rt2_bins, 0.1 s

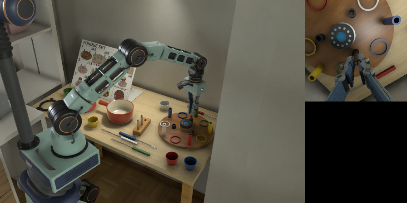R 642 -164 94, 1 1 -100, 15 99 1, 11. Base. Camera -423 -888 997, 61 57 -56, 69 -72 1

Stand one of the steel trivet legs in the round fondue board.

0 128 128 127 128 128 128 255 128 128 128
